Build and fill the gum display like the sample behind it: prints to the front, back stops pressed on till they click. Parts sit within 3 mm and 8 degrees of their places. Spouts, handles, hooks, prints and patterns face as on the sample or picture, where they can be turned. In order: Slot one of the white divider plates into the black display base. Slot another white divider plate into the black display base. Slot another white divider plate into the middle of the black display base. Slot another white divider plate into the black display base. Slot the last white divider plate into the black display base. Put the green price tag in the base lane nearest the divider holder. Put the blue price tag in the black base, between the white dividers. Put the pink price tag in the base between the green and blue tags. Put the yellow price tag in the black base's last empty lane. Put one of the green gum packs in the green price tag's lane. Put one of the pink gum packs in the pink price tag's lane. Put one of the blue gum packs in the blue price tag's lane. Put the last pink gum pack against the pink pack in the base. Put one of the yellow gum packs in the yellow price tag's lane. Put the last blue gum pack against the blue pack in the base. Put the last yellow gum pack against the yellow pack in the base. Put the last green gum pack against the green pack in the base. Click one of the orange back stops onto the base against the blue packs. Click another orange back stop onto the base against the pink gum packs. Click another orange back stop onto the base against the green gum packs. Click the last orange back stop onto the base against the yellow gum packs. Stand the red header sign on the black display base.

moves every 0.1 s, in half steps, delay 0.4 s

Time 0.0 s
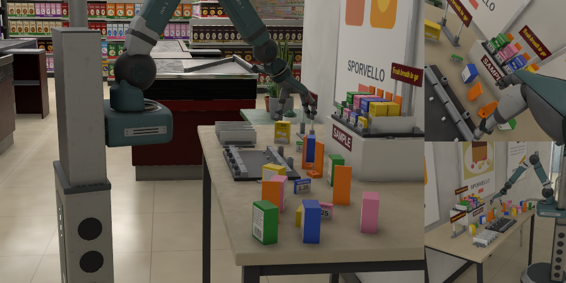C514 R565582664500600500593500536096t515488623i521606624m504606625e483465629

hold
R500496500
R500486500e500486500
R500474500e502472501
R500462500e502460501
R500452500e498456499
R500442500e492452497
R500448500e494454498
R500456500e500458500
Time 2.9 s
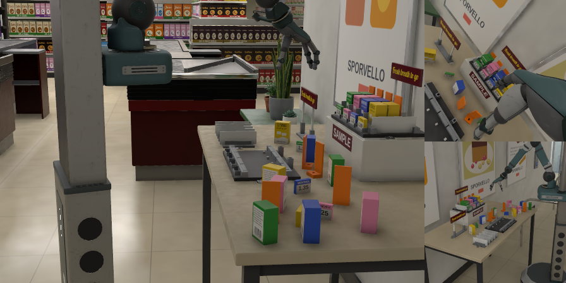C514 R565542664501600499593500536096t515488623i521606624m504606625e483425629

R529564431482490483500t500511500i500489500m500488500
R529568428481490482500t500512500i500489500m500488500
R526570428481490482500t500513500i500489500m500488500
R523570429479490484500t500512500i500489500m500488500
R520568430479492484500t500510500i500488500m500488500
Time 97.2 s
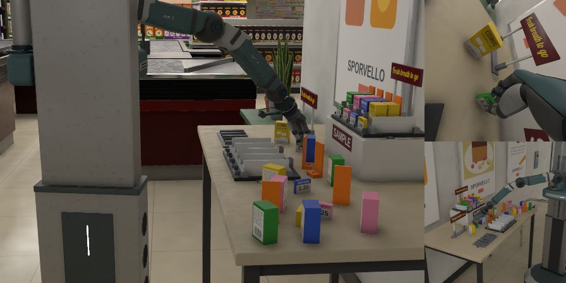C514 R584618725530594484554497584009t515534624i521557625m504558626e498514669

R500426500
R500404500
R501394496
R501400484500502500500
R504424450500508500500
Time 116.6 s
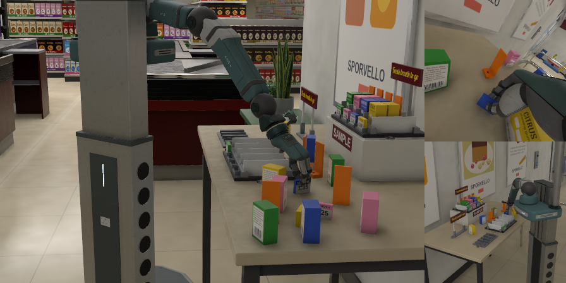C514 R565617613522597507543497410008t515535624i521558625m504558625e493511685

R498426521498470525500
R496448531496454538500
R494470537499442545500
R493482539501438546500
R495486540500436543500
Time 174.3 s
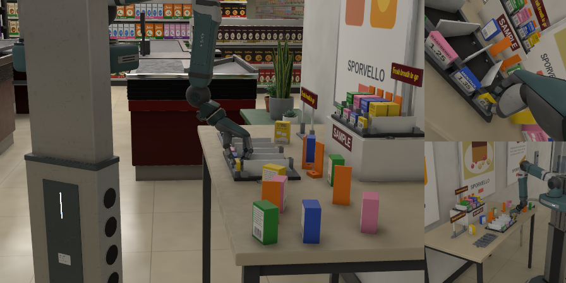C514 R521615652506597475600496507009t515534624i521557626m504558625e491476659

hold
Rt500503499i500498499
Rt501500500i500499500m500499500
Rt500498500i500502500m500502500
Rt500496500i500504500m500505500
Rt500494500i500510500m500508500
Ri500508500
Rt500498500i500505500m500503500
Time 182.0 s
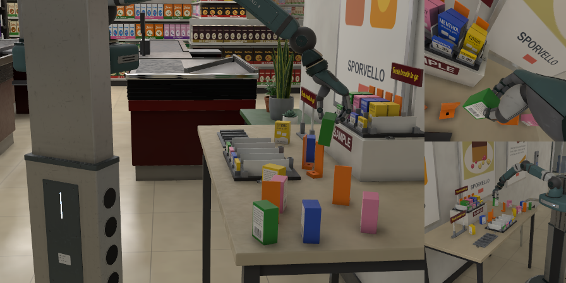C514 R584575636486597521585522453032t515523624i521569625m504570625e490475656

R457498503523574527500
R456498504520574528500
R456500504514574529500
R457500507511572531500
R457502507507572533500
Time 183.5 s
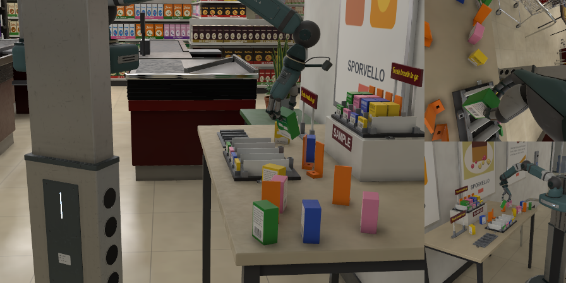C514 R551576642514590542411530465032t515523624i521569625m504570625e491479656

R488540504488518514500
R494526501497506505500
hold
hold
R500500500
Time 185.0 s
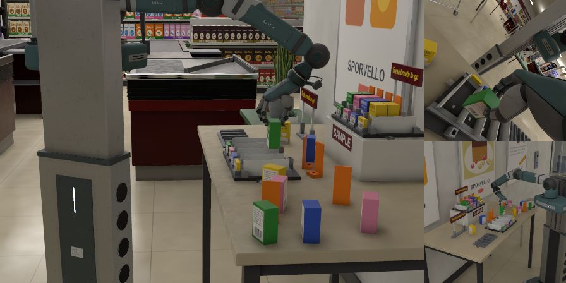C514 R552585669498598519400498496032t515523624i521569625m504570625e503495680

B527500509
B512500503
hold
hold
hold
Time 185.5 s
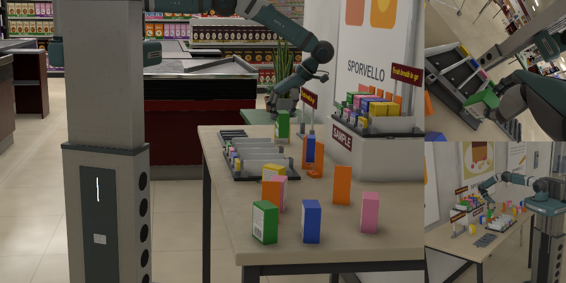C514 R562585701496598518400498490032t515523624i521569625m504570625e512495708

hold
R482498505
R462498506
R439496512
R421494517497500501500
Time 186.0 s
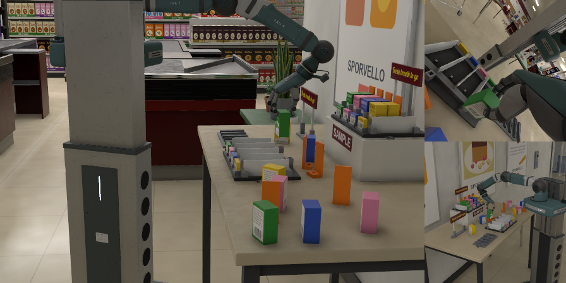C514 R562585700497598519400498491032t515523624i521569625m504570625e512495708

R413494519
R408498518
R410504517499500502500
R421510515
R448518509
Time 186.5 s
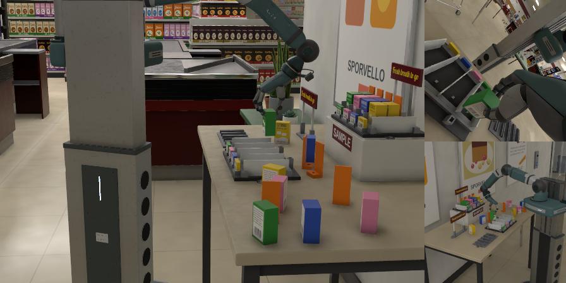C514 R546585703497598518400499491032t515523624i521569625m504570625e508475709

R475524505499500502500i500495499m499499500
R492518502
hold
hold
hold
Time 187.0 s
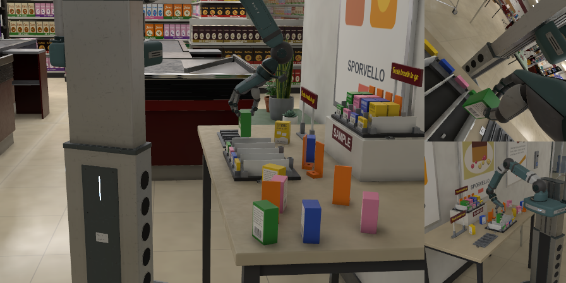C514 R529588706497598517400498491032t515523624i521569625m504570625e505466710

hold
hold
R501500498500500500500
hold
hold
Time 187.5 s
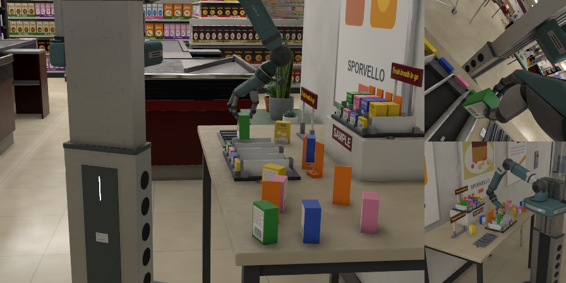C514 R529589706496598517400498491032t515523624i521569625m504571625e505467710

hold
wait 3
R499510502
R497522501502498501500
R497534501
R498540499
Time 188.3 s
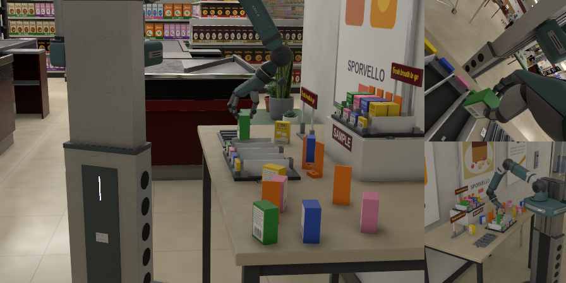C514 R529589706496598517400498491032t515523624i521569625m504571625e505467710

R497542501
R496540499499500497500
R494534501
R496524499
hold
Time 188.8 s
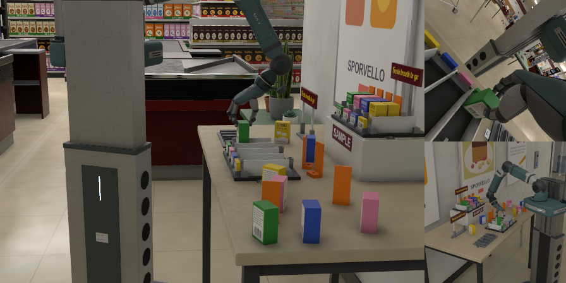C514 R528598706496598518401497490032t515523624i521569625m504571625e508474710

R498502499
hold
Rt499507499m501498500
hold
hold
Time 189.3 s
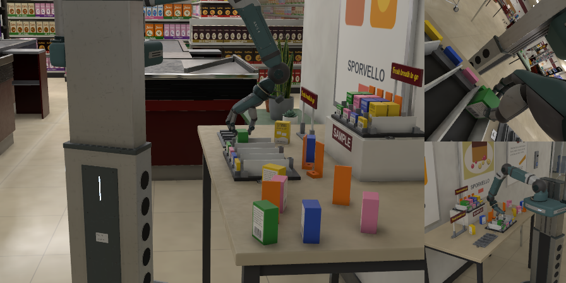C514 R527604706497598518400498490032t515523624i521569625m504571625e509478709

hold
hold
R500500500t501504499i500497499m500499499
Rt501500500i499500500m500499500
Rt500498500i500502500m500502500
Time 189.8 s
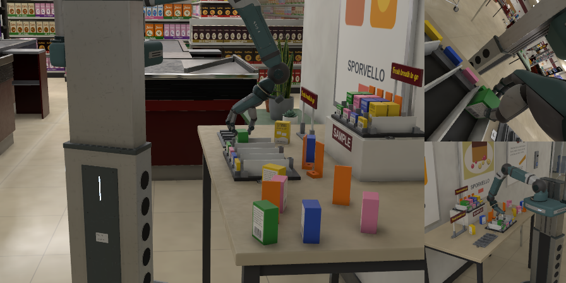C514 R527604706497598518400498490032t513523624i521569625m504571625e509478709

Rt500496500i500505500m500505500
Rt500495500i500507500m500507500
Rt501496500i500505500m500504500
Rt501498500
hold
R500486500
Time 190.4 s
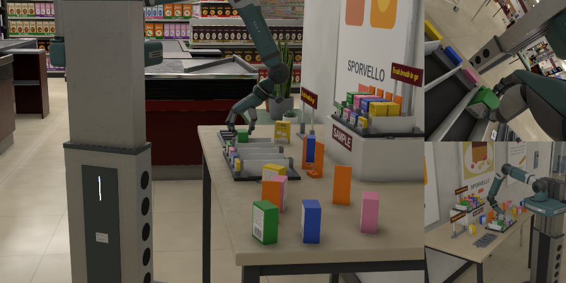C514 R527604706497598518400498490041t514519624i521574625m504575625e509478709

R500464500
R511450491510490492500
R528448473525472476500
R542458456534456463500
R550474447535446458500
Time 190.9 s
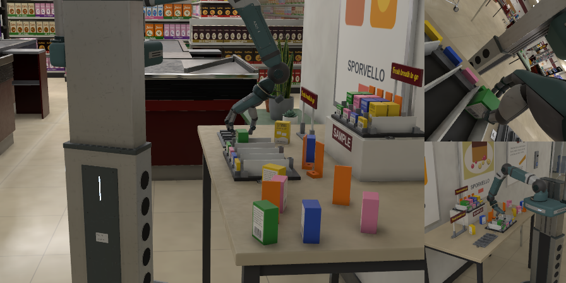C514 R527602706497598518400498490044t514517624i521576625m504577625e508475710

R550490447529442457500
R550502447523438458500
R542512456516446465500
R528522468508460474500
R516522484503478485500
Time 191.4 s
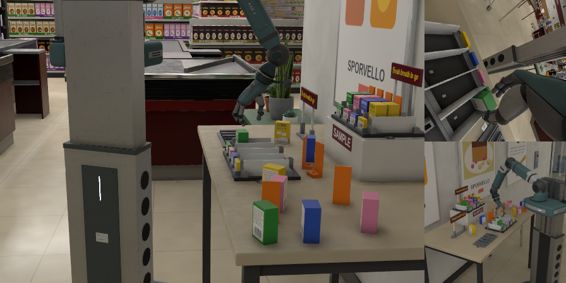C514 R539591696513588545416534457044t514517624i521576625m504577625e502464701

R508512496500492493500
hold
R499500502500500500500
R500500500
hold
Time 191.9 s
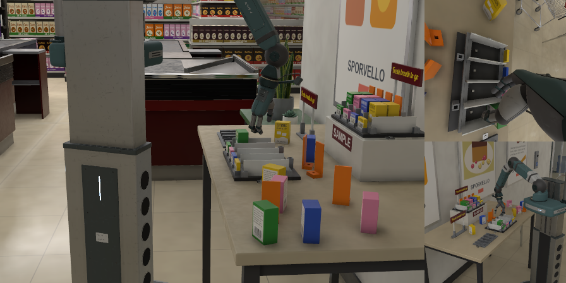C514 R545595689514581557441553438044t514517624i521576625m504577625e501465696

hold
B500500495
B500500483
B500500471
B500500470
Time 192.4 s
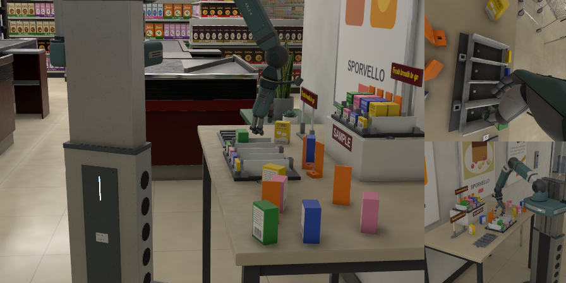C514 R546595689514581557442553438044t514517624i521576625m504577625e501466696

B499500482
B493500489
B479500485
B463501473
B453501465
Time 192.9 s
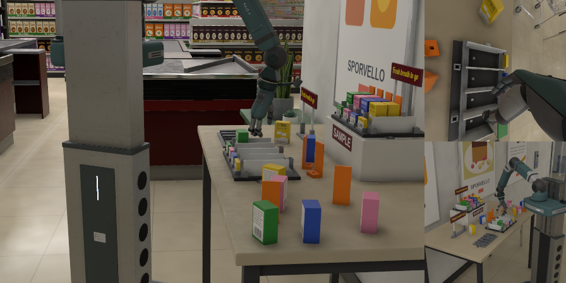C514 R544595680518581555437553443044t514517624i521576625m504577625e500466690

B452502464
B458501469
B472501479
hold
hold
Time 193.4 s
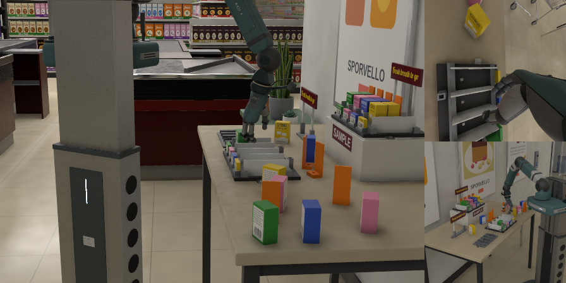C514 R532595651523581554432553449044t514517624i521576625m504577625e490466666

hold
hold
hold
hold
hold
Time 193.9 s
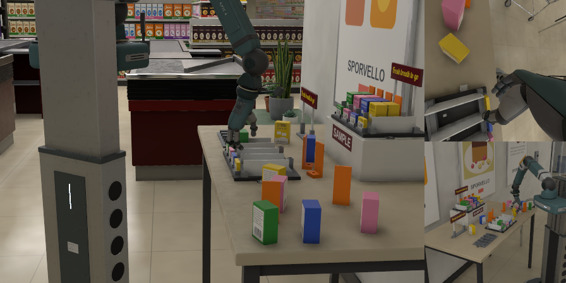C514 R528595641525581552430553452044t514517624i521576625m504577625e486466657

hold
hold
R505490489500488493500t501499500i500501500m500501500
R514482476500474486500
R520482458498458477500
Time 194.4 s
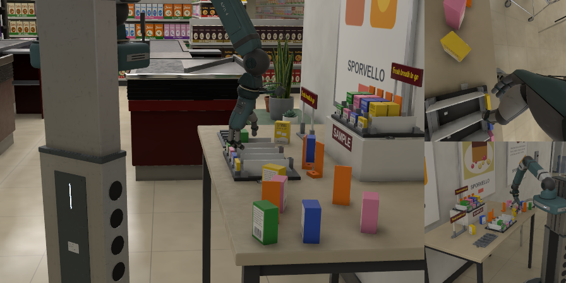C514 R528595641525581553430553452044t514517624i521576625m504577625e486466657

R527486446493444471500
R528490440489436469500
R527494438486434471500
R527498438481432475500
R527498438477432477500
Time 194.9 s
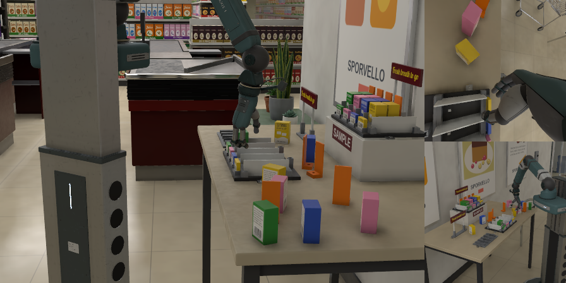C514 R532591633521579558456561434046t515516624i521577625m504577625e483464655

R524500439474434481500
R521500440471434483500
R518502440467434485500
R517502439464436488500
R515506441461436493500
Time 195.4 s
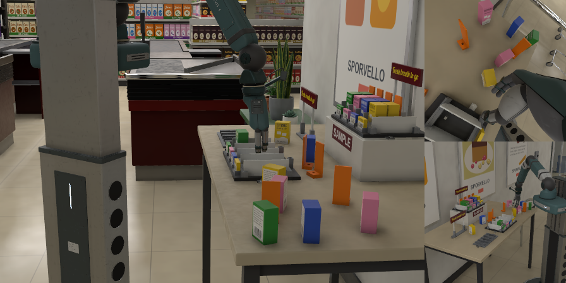C514 R537591618506585553511552415046t515516624i521577625m504577625e481466650

R513508441457438496500
R511510440456440497500
R508510441452442499500
R507516442453446502500
R505520446453452505500
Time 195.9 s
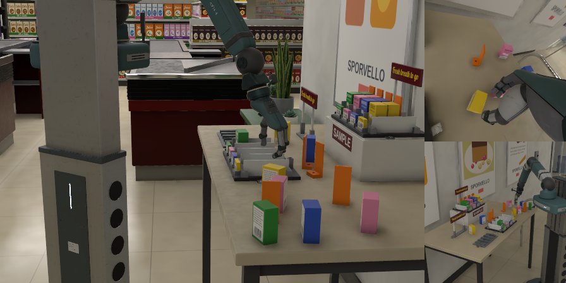C514 R542592599490598518568519430046t515516624i521577625m504578625e480470646

R502524458463464504500
R501522474473476504500
R502514487
R501506496496496499500
hold
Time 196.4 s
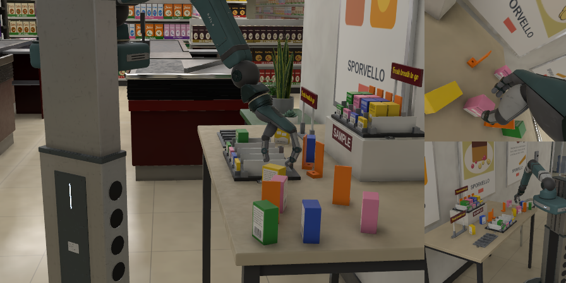C514 R544597583490596473593500464046t515516624i521577625m504578625e480477642

R499498502500500500500
R499498502
hold
hold
hold
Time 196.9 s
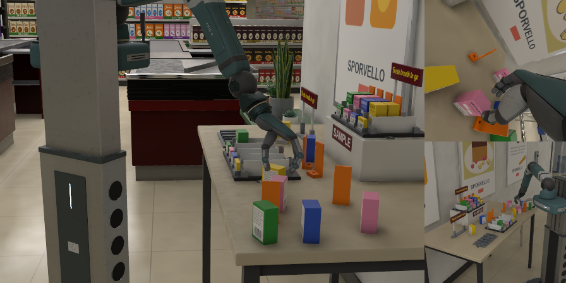C514 R544599581491594467595498469046t515516624i521577625m504578625e480479641

hold
R500500500
hold
R499500502
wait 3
R500518500
R500536500
R500544500
R500536500
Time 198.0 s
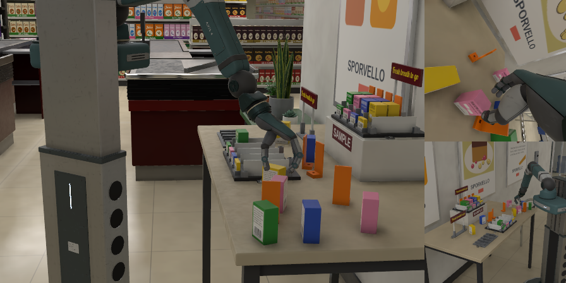C514 R544599582491594467595499469046t515516624i521577625m504578625e480479641

R499522502
hold
hold
R500500500
Rt500505500i500495500m500495500
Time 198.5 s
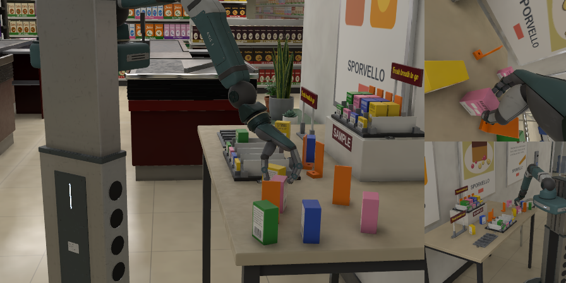C514 R544607581491594467595499469046t515516624i521577625m504578625e481486640

hold
Rt500505500i500495500m500495500
Rt500504500i500495500m500495500
Rt500504500i500495500m500495500
Rt500504500i500495500m500495500
Rt500502500i500499500m500500499
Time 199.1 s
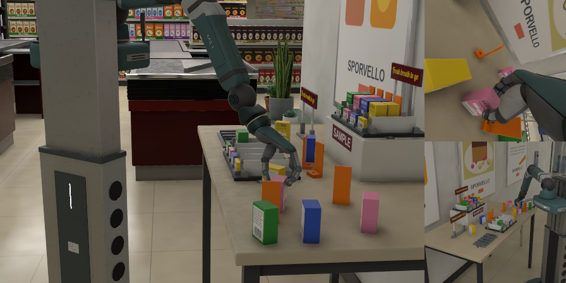C514 R544607581491594467595499469037t515521624i521573625m504573625e481486640

Rt500506499i500497499m500499499
Rt500508498i500496499
hold
R500496500t500508499i500494499m500496500
R500478500m500496499
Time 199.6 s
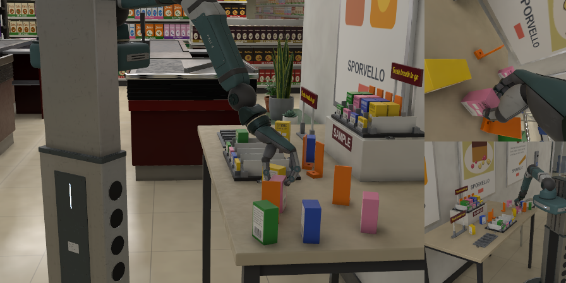C514 R544607582491594467595499469033t515522625i521570626m504570625e481486640

R500456500
R499428502
R494410506
R477410523
R455424542
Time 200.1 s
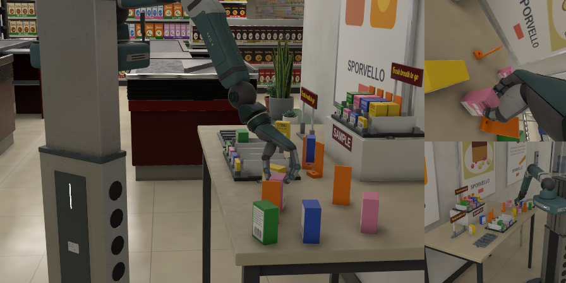C514 R544601582491594467595499469032t515522625i521569625m504569625e481483640

R438446557
R430468566
R427484569
R431492564
R444498552
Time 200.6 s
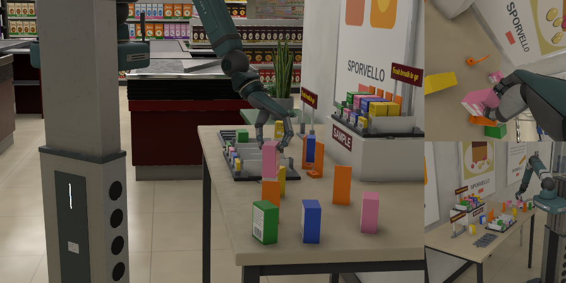C514 R536583589491594467595498469032t515522625i521569625m504569625e475461646

R461500537t501509498
R481500518
hold
hold
hold
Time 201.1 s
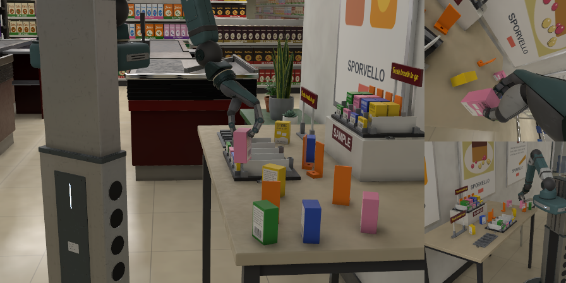C514 R520580605491594467595498469032t515523625i521569625m504569625e470450651

B503500504
B510500516
B520501532
R503498507499500502500 B530501545
B537501551
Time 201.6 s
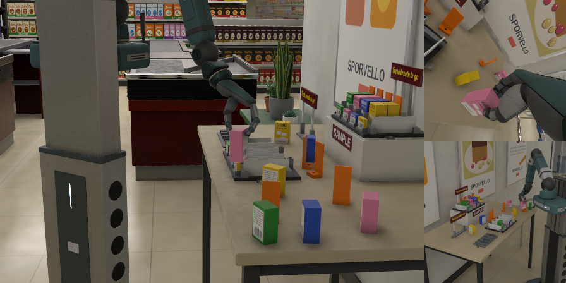C514 R520581606491594467595498470032t516523624i521569626m504569625e470450652

B541501558
R500500500500500500500 B541502562
B538501560
B533501551
B525500538
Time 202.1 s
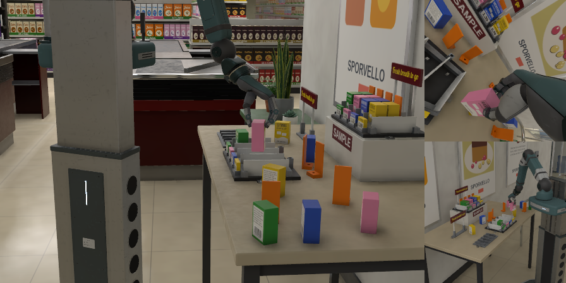C514 R540580642497594466599499488032t516523624i521569626m504569625e481449678

R498498496 B515500522
hold
R499500494
hold
hold
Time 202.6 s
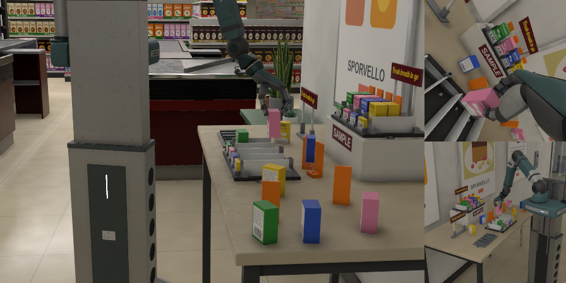C514 R552580679503594466600499505032t516523624i521569626m504569625e488450704

hold
hold
hold
hold
hold
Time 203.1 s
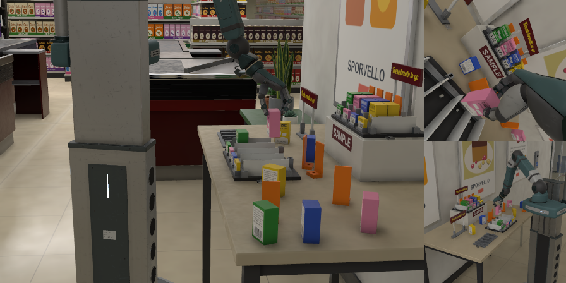C514 R551581678503594466600499505032t516523624i521569626m504569625e488450704

R483500511
R463500519500498500500
R441502531499496502500
R427508538499496502500
R424524538501496503500
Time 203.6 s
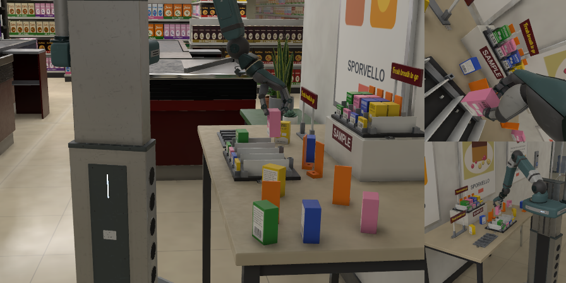C514 R549581680503594466600499505032t516523624i521569626m504569625e488449704

R433536532
R458540520501498503500
R482536509
R496522502
hold
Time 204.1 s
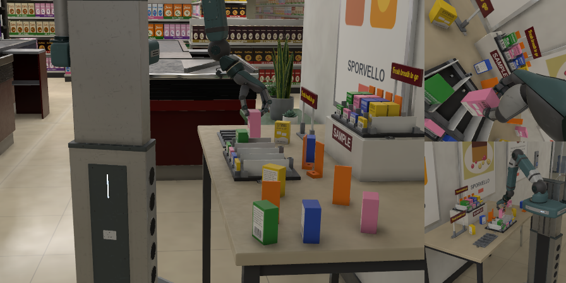C514 R533585688503594466600500508032t516523624i521569626m504569625e487448706

R500500500
hold
hold
hold
hold
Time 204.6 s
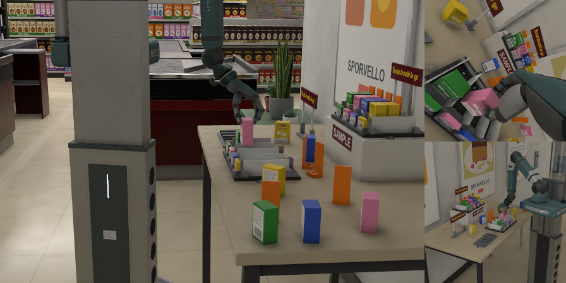C514 R531590689502594466600501509032t516523624i521569626m504569625e490452705

hold
R500510500498500499500
R500522500
R498534499
R498540499
R498542499m500498500
R497542501
R494534501
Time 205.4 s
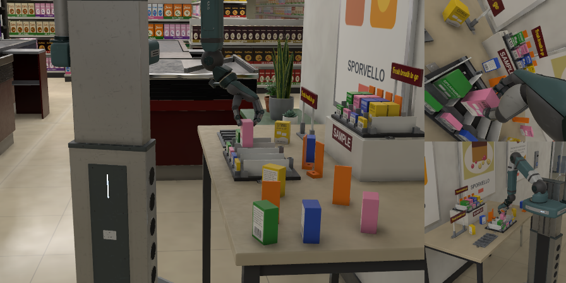C514 R531595689503594465600501509032t516523624i521569626m504569625e493456704

R496524499
R497512501
hold
hold
R500502500500500500500
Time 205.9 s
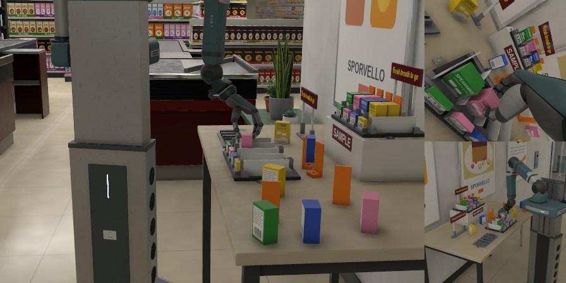C514 R530604689502594465600501509032t516523624i521569626m504570626e498465702

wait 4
R500500500
hold
hold
hold
R500500500
hold
hold
hold
Rt501506499i499496499
Rt500502500i500499500m500499500
Rt500499500i500501500m500501500
Rt500497500i500504500m500504500
Rt500495500i500506500m500507500
Rt500494500i500506500
Rt500497500
Ri500501500
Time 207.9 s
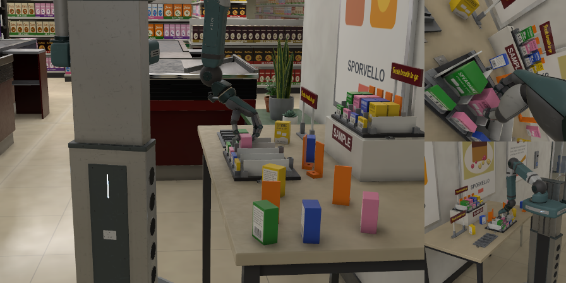C514 R530604689503594465600500509035t515521625i521571626m504571626e498466702

R500496500m500500499
R500478500
R504460498
R526450486503504499500
R554452473506510499500
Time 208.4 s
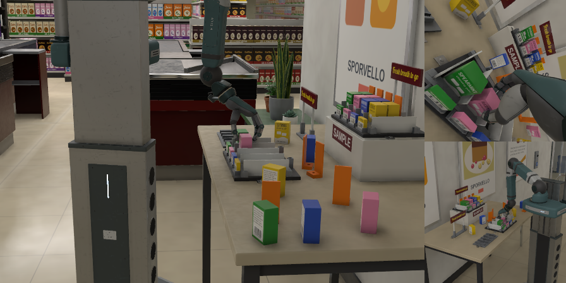C514 R530604689503594465600500509045t515517625i521577626m504577626e498465702

R577470460508512498500
R589488453510514499500
R591500453510514499500
R585500456508514498500
R564500466507510497500
